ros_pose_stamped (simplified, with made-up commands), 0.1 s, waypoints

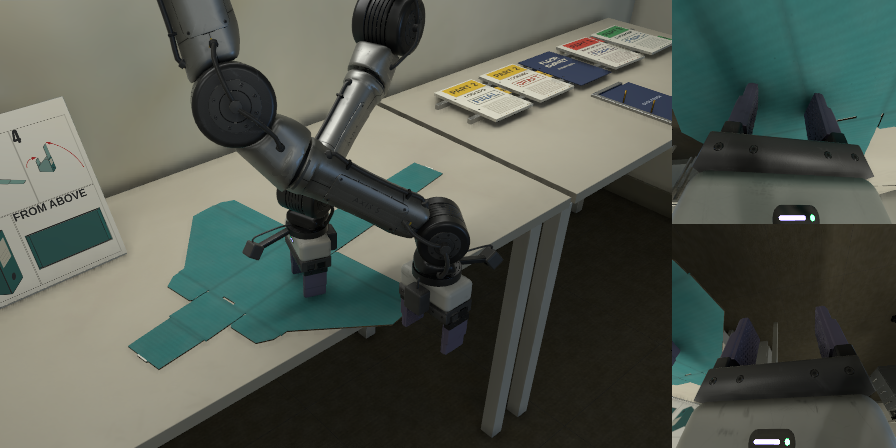R 374 -41 60, 3 -1 -100, 100 -7 3, 70. L 111 -56 15, 0 0 -100, -92 40 0, 59. Base. Camera 849 -696 781, -60 57 -56, 69 72 0
right_pose: {position: {x: 0.3735, y: -0.0412, z: 0.0601}, orientation: {x: 0.732, y: 0.681, z: 0.009, w: 0.012}}
right_gripper: {position: 0.0700}
left_pose: {position: {x: 0.1109, y: -0.0559, z: 0.0150}, orientation: {x: 0.547, y: -0.837, z: 0.000, w: 0.000}}
left_gripper: {position: 0.0587}
base: {forward: 0.0000, left: 0.0000, turn_left: 0.000}

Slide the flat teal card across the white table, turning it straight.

right_pose: {position: {x: 0.3741, y: -0.0415, z: 0.0599}, orientation: {x: 0.732, y: 0.681, z: 0.009, w: 0.012}}
left_pose: {position: {x: 0.1292, y: -0.0585, z: 0.0100}, orientation: {x: 0.486, y: -0.874, z: 0.000, w: 0.000}}
left_gripper: {position: 0.0583}
base: {forward: -0.0001, left: 0.0003, turn_left: 0.000}
